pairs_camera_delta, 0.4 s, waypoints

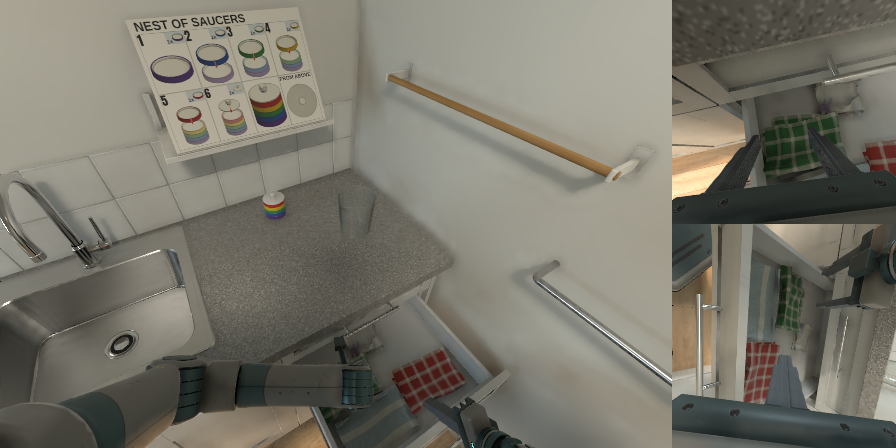R 237 448 743, -37 10 92, -31 -95 -2, 0. L -8 426 842, -18 38 91, 91 -29 31, 82. Base. Head 10 42. Camera 1621, 0 -74 -67

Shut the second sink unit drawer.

R: position x=+47 y=+61 z=-47 rotation rx=+6.5 ry=-1.4 rz=+0.5 grip=+1 | L: position x=-16 y=-9 z=-63 rotation rx=-1.1 ry=+6.0 rz=+2.3 | base forward=+0 left=+0 turn_left=+0.0 | head pan=-0.1 tilt=+0.0
